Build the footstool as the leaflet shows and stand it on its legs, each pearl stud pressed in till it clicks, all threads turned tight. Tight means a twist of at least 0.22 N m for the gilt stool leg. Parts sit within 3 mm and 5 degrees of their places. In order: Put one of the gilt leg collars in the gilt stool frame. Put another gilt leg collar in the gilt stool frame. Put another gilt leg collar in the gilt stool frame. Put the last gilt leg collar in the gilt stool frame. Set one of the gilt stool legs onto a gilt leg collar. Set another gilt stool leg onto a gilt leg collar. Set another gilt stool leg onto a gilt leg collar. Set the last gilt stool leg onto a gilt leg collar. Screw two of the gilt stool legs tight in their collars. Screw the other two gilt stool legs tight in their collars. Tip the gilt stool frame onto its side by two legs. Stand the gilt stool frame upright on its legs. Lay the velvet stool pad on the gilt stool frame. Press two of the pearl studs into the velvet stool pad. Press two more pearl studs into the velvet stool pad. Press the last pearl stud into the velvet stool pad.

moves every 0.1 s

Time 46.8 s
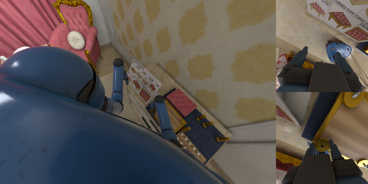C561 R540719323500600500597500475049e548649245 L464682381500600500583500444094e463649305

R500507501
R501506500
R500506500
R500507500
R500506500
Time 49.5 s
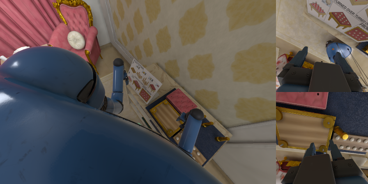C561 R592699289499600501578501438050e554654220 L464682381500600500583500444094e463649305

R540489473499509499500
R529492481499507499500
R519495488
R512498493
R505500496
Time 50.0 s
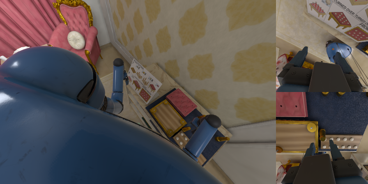C561 R606694280500600500572500430050e556654220 L464682381500600500583500444094e463649305

R501501498500501500500
hold
hold
L500502500
R500506500e501505501 L500506500e500505501
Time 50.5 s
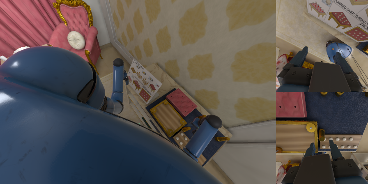C561 R607694279500600500571500430050e556654220 L464683381500600500583500444094e463649305

R500514500e501513501 L500513500e500512501
R500518500e501518501 L500518500e500518501
R500517500e501517501 L500517500e500516501
R500510500e501510501 L500511500e500510501
R500504500 L500504500
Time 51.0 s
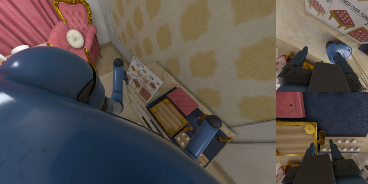C561 R607694279500600500571500430050e556654220 L464682381500600500583500444094e463649305

hold
hold
hold
hold
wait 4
L499502500
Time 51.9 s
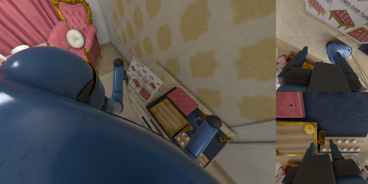C561 R607694279500600500571500430050e556654220 L464682381500600500583500444094e463649305

hold
hold
hold
R500514500
R500528501
R500534501
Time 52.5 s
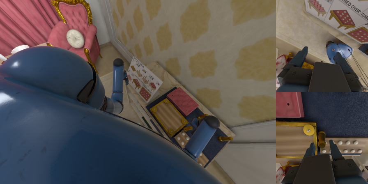C561 R607700280500600500571500430050e555654220 L463683381500600500583500444094e463649305

R500533500
R500525500500499499500
R500515500
R500507500
hold
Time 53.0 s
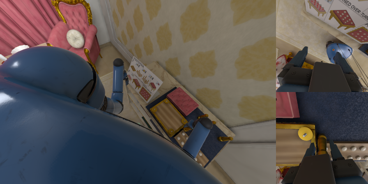C561 R607711280500600500572500430050e554654219 L463683381500600500583500444094e463649305

hold
R500501500500500500460
R500501500500500500460
R500501500500500500460
hold
R500501500500500500466
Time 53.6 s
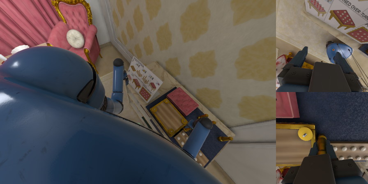C561 R607711280500600500572500430028e554654219 L463683381500600500583500444094e463649305

hold
hold
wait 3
R498487501
R494473504500496500500
R486469509500477500500
